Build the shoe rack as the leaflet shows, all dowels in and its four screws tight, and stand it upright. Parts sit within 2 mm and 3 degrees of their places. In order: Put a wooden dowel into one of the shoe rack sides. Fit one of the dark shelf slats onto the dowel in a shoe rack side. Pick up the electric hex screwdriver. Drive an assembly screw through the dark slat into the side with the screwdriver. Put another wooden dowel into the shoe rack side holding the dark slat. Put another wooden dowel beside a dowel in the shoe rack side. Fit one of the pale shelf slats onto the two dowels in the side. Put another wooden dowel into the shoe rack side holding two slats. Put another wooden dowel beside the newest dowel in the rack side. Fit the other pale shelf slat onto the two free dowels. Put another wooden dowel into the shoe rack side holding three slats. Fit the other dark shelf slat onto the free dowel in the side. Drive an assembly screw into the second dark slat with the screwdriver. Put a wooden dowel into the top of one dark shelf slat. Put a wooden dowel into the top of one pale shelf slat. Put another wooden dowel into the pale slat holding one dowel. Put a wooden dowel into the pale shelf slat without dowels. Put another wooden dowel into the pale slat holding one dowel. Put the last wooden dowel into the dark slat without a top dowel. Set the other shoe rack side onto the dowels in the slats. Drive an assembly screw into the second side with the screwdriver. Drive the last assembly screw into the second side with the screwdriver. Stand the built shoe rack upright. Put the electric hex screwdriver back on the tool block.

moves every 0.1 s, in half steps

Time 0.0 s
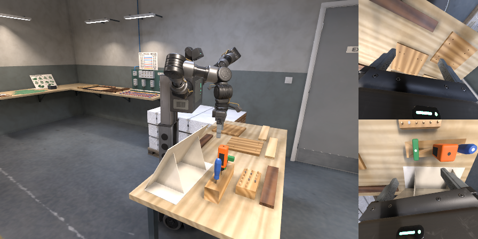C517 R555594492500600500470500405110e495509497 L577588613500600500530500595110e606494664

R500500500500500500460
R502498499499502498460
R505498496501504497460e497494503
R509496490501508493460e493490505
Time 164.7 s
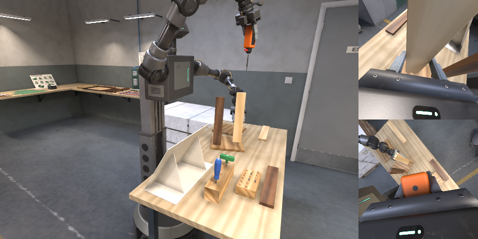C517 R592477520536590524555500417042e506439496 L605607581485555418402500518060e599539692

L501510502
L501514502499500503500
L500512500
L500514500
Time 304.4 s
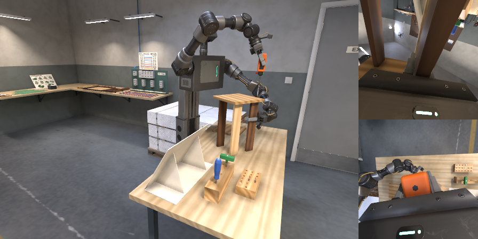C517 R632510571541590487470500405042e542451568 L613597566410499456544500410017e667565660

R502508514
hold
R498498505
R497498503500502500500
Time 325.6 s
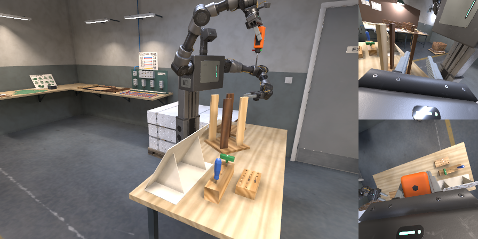C517 R611476537536590475443500418042e533438580 L633571641408501461461500592044e692529730

L548392528498504501500
L546398527498504501500
L540410525
L532426521501504502500
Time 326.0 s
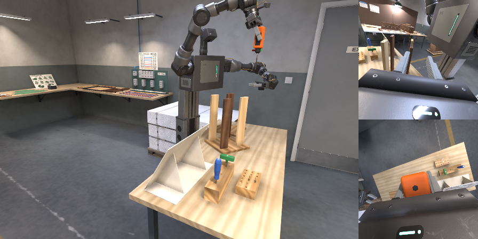C517 R611476537536590475443500418042e533438580 L643550647407500464464501593044e689521740

L526442515
L517458510
L511472506
L506484504498502501500
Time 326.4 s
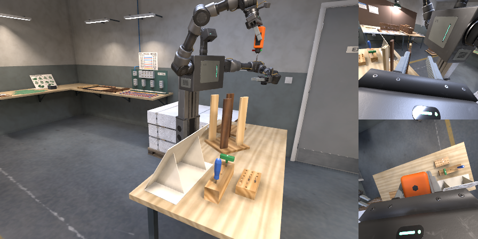C517 R611476537536590475443500418042e533438580 L648539650406500465465500594044e688519744

hold
hold
hold
B496500500
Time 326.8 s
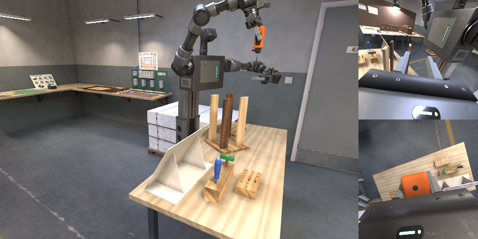C517 R611476537536590475443500418042e533438580 L649538650406500466466500594044e688519743

B485500500
B471500500
B457500500
B447500501
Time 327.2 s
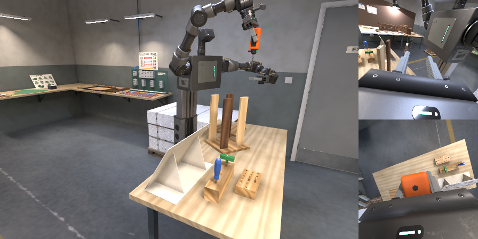C517 R605477543535590476443500418042e525438589 L643539657406499466466500594044e681519752

B442500501
B442500500
B447500500
B458500500
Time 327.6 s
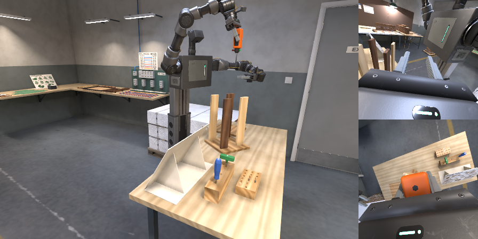C517 R588475565536590475443500418042e510438607 L625538678406500465465501594044e666519771

B472500500
B487500500
B497500497
B500500490
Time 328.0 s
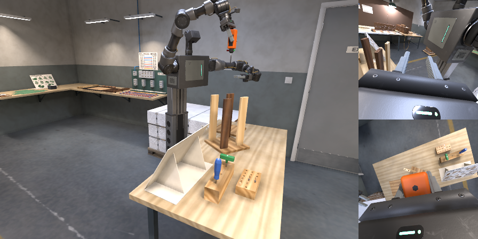C517 R583476570536590475443500418042e505438613 L621538684406500465465501594044e661519776

B500500482
B500500475
R489494505 B501500468
B500500461
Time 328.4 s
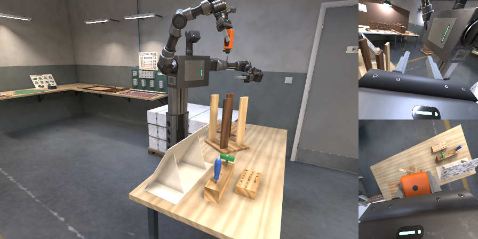C517 R574476565534590473437500422042e499438614 L619538676404500472472500596044e665519766

L498500496 B500500454
B500500449
R499500498 B500500442
B500500437
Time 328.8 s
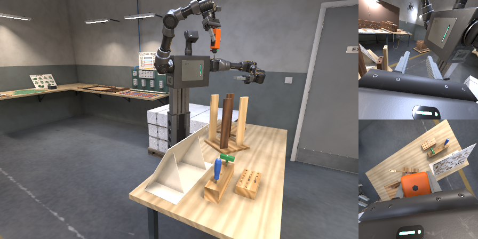C517 R551476557529590468426500432042e484438617 L613539659401500487487500599044e672519742

R493496503 L494498502 B500500432
B500500428
B500500425
B500500421
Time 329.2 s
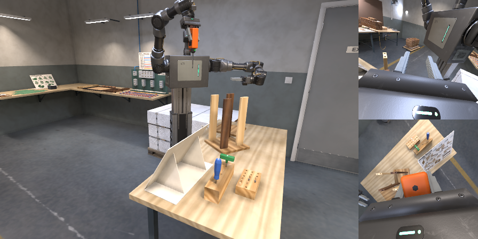C517 R517476553522590462414500449042e464438625 L599538640400500508508500600044e674519708

B500500417
B500500417
R495496504 B500500414
R495496504 B500500414
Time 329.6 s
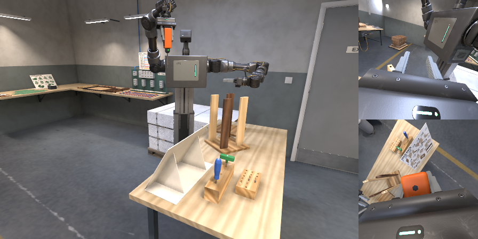C517 R478476556512590458404500472042e444438639 L579539620405500532532500595044e669519668

B500500413
B500500416
B500500416
B500500420
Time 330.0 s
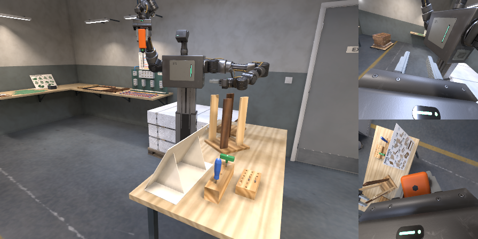C517 R440476570501590456400500497042e428438659 L554539606417500555555500583044e653519630

B500500422
B500500425
B500500428
R501498502 B500500434
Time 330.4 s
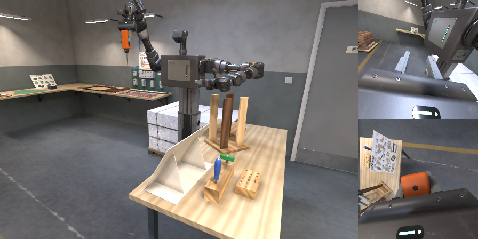C517 R410476590492590457402500520042e419438679 L529538600431500572572500569044e631519601

B500500439
B500500444
B500500450
R504496500 B500500457
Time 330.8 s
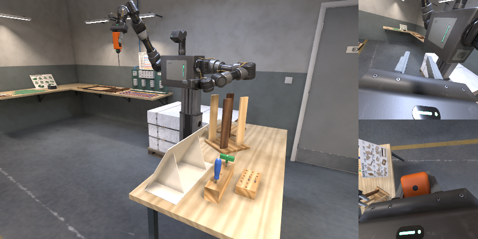C517 R393476607485590459406500534042e415438695 L512538599443500582582500557044e610519582

B500500463
B500500470
B500500478
R504498500 L504500500 B500500485
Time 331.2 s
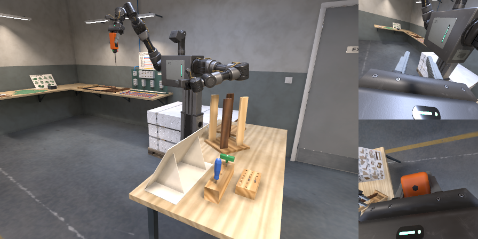C517 R382476620481590461410500545042e414438704 L500538600452500588588500548044e598519574

B500500492
R504498498 B502500499
B507500504
B514500508
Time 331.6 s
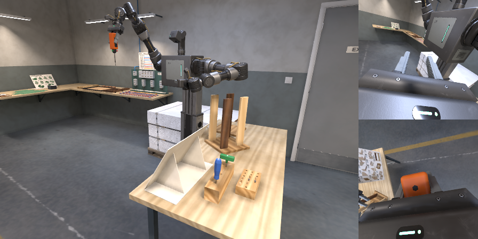C517 R381476621480590461411500545042e413438704 L499538599453500588588501547044e596519572

B521501512
B528501517
B535501519
B542501521
